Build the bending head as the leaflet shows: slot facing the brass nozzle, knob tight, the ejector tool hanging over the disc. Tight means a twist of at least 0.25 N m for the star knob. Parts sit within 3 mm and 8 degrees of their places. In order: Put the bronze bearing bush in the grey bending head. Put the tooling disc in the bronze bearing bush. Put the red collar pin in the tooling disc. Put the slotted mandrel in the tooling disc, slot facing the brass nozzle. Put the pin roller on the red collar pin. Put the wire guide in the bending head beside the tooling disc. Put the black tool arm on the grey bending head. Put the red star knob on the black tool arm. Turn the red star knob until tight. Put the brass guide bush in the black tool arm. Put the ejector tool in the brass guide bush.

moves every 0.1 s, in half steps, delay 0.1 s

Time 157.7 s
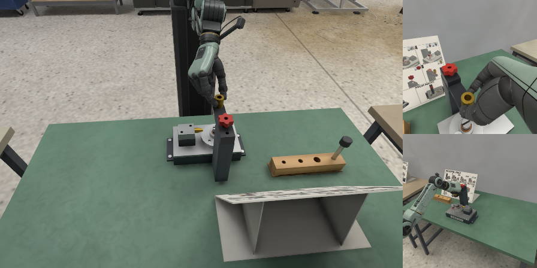C547 R516611387540584464434499425012t520535649i520578650m508554576r487552568e504599512

R500498500t500501500i500499500
Rt500499500i500501500
hold
Rt500499500i500501500
hold
Rt500496500i499504500
Rt500494500i499506500m500501504r500498505
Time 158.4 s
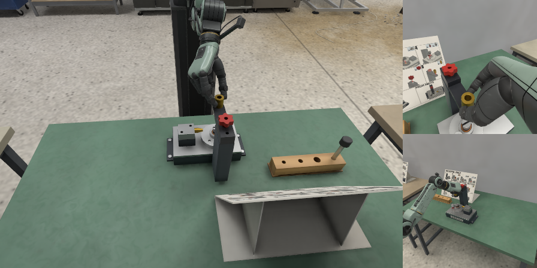C547 R516611387539584464434499425015t519533649i520580650m508554576r487552568e504599512

Rm500498509r500497507
Rm500498509r500497508
R500492500m500499507r500499507
R502474500m500499504
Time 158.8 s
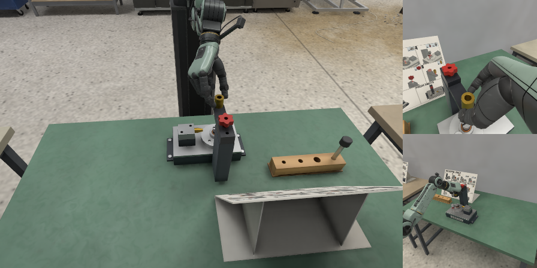C547 R516611387539584464434499425023t519527649i519586650m508552584r487548574e504599512

R510462498502498500500m500500503r500500503
R522464495504490504500m500500503
R537474490508480508500r500500501
R549484486509472512500
